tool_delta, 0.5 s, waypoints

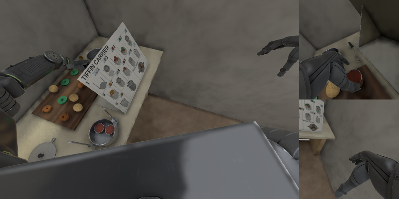R 412 275 282, 0 100 0, -17 0 98, 81, tips 13 -11 103, 18 89 104, 3 90 105, -11 90 102, -24 88 86. L -357 533 462, 34 94 -11, -30 0 -95, 40, tips 13 -3 104, 13 -75 105, 5 -36 62, -8 -34 56, -18 -33 50. Base. Camera 612, 0 89 46, 100 0 0

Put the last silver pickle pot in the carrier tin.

R500500500 L488500532501501499500t500500500i500500500m500500500r500500500l500500500 B500500500
